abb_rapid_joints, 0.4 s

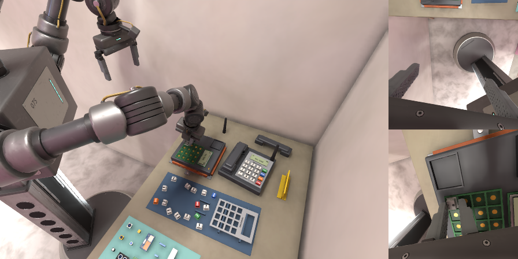R joints 103 -2 -128 72 -45 32 -60, 576 -2 57, -11 19 -97, 78 -59 -20, 19. L joints 148 12 -104 112 -65 52 145, 375 71 394, 0 0 -100, -76 -65 0, 110. Torso joints 744. Base. Camera 495 -614 754, 12 69 -71, 98 -19 -1
T_ROB_R: MoveAbsJ [103.0,-2.4,-128.5,71.6,-44.7,32.2,-59.7], vmax, fine, tool0;
T_ROB_R: g_MoveTo 19.2;
T_ROB_L: MoveAbsJ [148.2,12.5,-103.7,111.7,-65.4,52.3,144.7], vmax, fine, tool0;
T_ROB_L: g_MoveTo 110.0;
Set_torso [744.4];
Set_base [0.0,0.0,0.0];

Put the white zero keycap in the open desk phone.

T_ROB_R: MoveAbsJ [104.9,-0.3,-128.2,75.0,-45.3,31.7,-60.1], vmax, fine, tool0;
T_ROB_R: g_MoveTo 22.2;
T_ROB_L: MoveAbsJ [148.2,12.4,-103.7,111.6,-65.4,52.3,144.7], vmax, fine, tool0;
